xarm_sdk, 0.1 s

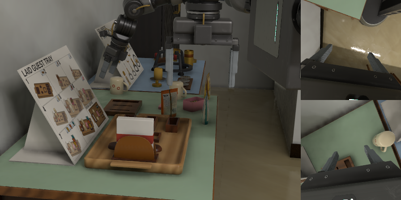R 556 -678 118, 35 -16 -92, -41 -91 0, 80. L 360 320 324, 0 0 -100, -99 15 0, 110. Base. Camera 531 1259 546, -7 -96 -27, -100 7 2
right.set_servo_cartesian([556.3, -677.8, 118.0, -179.9, -22.5, -24.5])
right.set_gripper_position(618)
left.set_servo_cartesian([360.1, 319.7, 323.9, 179.8, 0.3, -98.7])
left.set_gripper_position(850)
base.move(0.0, 0.0, 0.0)

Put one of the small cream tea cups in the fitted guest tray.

right.set_servo_cartesian([548.4, -687.0, 118.7, -179.9, -23.5, -27.0])
left.set_servo_cartesian([360.0, 320.4, 323.7, 179.8, 0.2, -98.7])
base.move(-0.1, 0.0, 0.0)
